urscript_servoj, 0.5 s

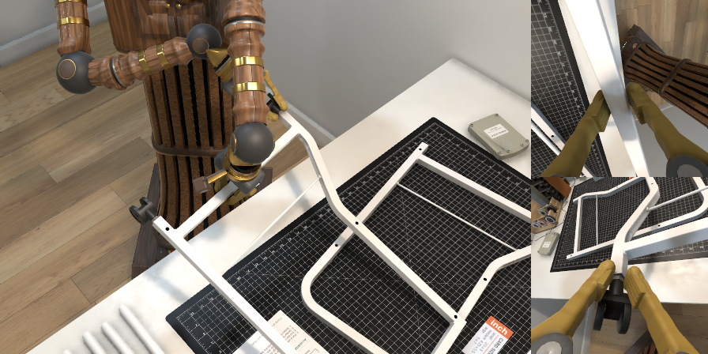R joints 51 -2 104 105 28 64 73, 357 243 995, 31 75 -59, 50 -66 -57, 13. L joints 111 -12 -16 57 36 -73 129, 558 155 961, -25 -25 -94, -56 -75 35, 18. Torso joints 453. Camera 1299 251 1878, -65 -2 -76, -5 100 1
servoj([0.8940, -0.0428, 1.8235, 1.8400, 0.4927, 1.1176, 1.2773]) # right
rq_move(222) # right
servoj([1.9347, -0.2061, -0.2824, 0.9976, 0.6311, -1.2726, 2.2450]) # left
rq_move(209) # left
set_torso([0.453])

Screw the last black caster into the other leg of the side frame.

servoj([0.8454, -0.0279, 1.8579, 1.8444, 0.5052, 1.0798, 1.3241]) # right
rq_move(239) # right
servoj([1.9374, -0.2065, -0.2822, 0.9990, 0.6310, -1.2750, 2.2445]) # left
rq_move(254) # left
